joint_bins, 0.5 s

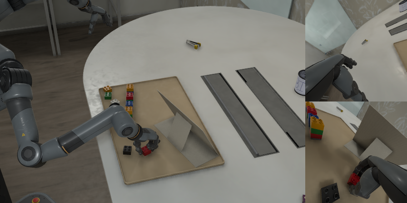R joints -29 44 49 109 64 -77 -13, 320 -653 1084, -1 0 -100, 98 -21 -1, 31, tips 17 23 123, 26 71 125, 6 71 124, -13 40 67. L joints 99 32 -62 73 -114 89 -120, 601 -83 1312, 0 0 -100, -100 0 0, 96, tips 17 13 122, 29 -106 123, 6 -107 125, -18 -107 121. Torso joints 800. Camera -498 -1458 2225, 57 54 -62, 68 -73 0

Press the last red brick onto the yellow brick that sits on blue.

128 131 133 132 131 123 131 29 131 155 117 126 114 123 128 115 123 128 128 125 128 128 128 128 128 128 128 255 128 128 128 128 128 128 128 128 128 128 128 128 128
